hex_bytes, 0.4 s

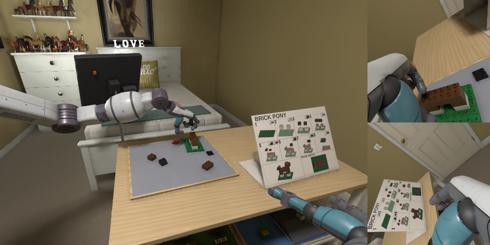R 249 288 273, -15 24 96, 95 31 7, 119, tips 21 -14 152, 30 130 154, 6 130 155. L 20 448 907, 11 99 7, -88 13 -46, 27, tips 24 -25 133, 25 -91 135, 9 -54 91. Base. Camera 541, 0 40 92, 100 0 0

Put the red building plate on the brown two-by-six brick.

80080080080080080000080080080080080080080080080067F9F68AD7C37E9291C57800800800800800800800800800800800800
